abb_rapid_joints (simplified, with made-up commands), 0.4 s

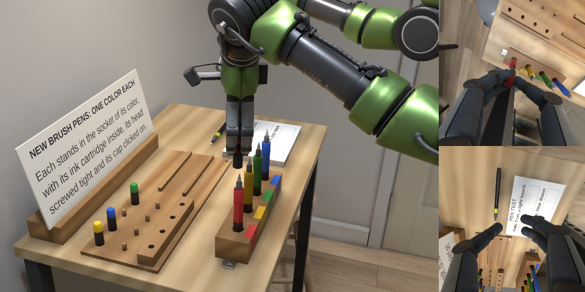R joints 19 2 99 23 -68 144, 524 -332 139, 0 1 -100, -97 -25 0, 30, tips 0 -24 145, 12 23 147, -12 23 146. L joints -16 -8 122 28 -91 132, 402 86 203, -3 8 -100, 35 -93 -8, 4, tips 0 10 144, 12 -10 146, -12 -11 146. Torso joints 822. Base. Camera 193 777 585, 29 -83 -47, -94 -33 1
T_ROB_R: MoveAbsJ [19.1,2.4,98.8,22.9,-68.0,144.1], v10, fine, tool0;
T_ROB_R: g_MoveTo 30.0;
T_ROB_R: Set_thumb [0.0,-24.3,145.3];
T_ROB_R: Set_index [11.5,22.8,146.9];
T_ROB_R: Set_middle [-11.5,22.9,146.3];
T_ROB_L: MoveAbsJ [-15.9,-8.1,121.6,27.8,-90.6,132.2], v10, fine, tool0;
T_ROB_L: g_MoveTo 3.7;
T_ROB_L: Set_thumb [0.0,10.1,143.9];
T_ROB_L: Set_index [11.5,-10.0,146.3];
T_ROB_L: Set_middle [-11.5,-11.4,146.1];
Set_torso [822.4];
Set_base [0.0,0.0,0.0];

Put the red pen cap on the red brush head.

T_ROB_R: g_MoveTo 30.3;
T_ROB_R: Set_index [11.5,23.4,146.8];
T_ROB_R: Set_middle [-11.5,23.0,146.2];
T_ROB_L: MoveAbsJ [-16.1,-8.9,122.2,27.8,-90.5,132.3], v20, fine, tool0;
T_ROB_L: g_MoveTo 0.0;
T_ROB_L: Set_thumb [0.0,-7.0,135.8];
T_ROB_L: Set_index [11.5,5.8,139.1];
T_ROB_L: Set_middle [-11.5,4.6,139.0];
Set_base [0.1,0.1,0.0];
